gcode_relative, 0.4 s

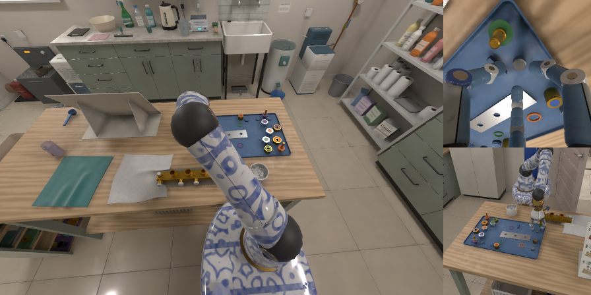R 525 195 933, 0 0 -100, 94 35 0, 36, tips 0 -25 147, 23 13 146, -22 13 146. Base. Head -4 54. Camera 13 146 1588, 59 -4 -81, -7 -100 0

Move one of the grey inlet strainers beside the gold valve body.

G91 G1 X0.2 Y1.2 Z-16.1 A0.0 B0.0 C-3.6 S35.8
